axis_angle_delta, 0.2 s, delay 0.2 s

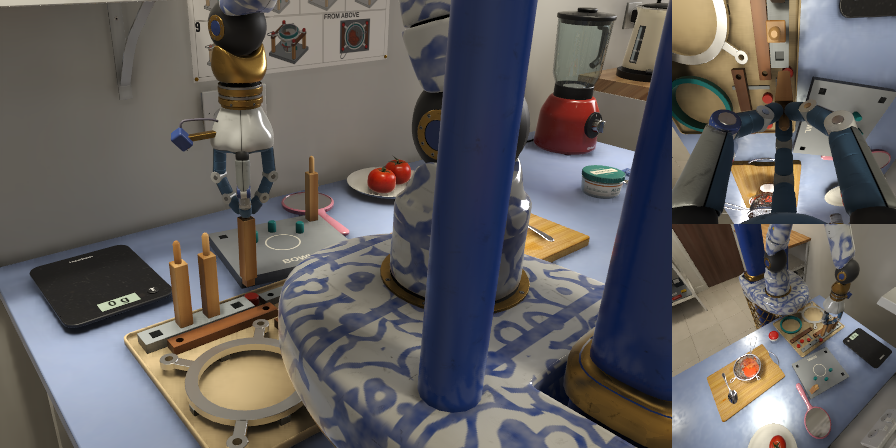R 408 43 176, 0 0 -100, 83 -56 0, 4, tips 0 -10 145, 9 5 145, -9 5 146. Base. Camera -299 485 526, 69 -60 -42, -65 -76 1

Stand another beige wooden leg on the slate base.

position: 1.8 -11.1 0.3; rotation: 0.06 0.00 -1.00 4.2; gripper: 1.4; thumb: 0.0 1.9 -1.2; index: -2.4 -1.4 -1.8; middle: 2.4 -1.4 -1.9
base: 0.0 0.0 0.0
